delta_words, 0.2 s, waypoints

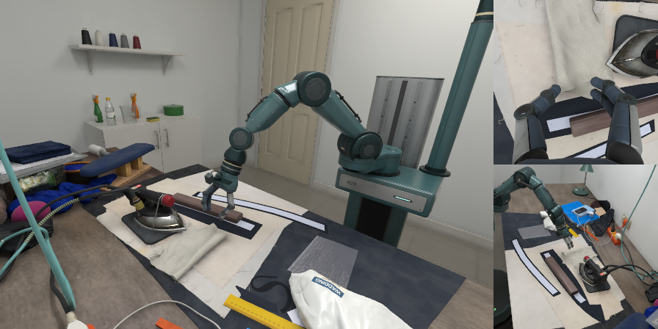R -82 391 634, -33 92 -20, -80 -16 58, 41, tips 0 -28 122, 10 27 123, -10 27 123. Camera 485, 1 36 93, 100 -3 0

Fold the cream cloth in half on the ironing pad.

R left 12 down 6 away 9 tipaway 8 ccw 7 tipright 1 close 8t500504500i500495500m500495500
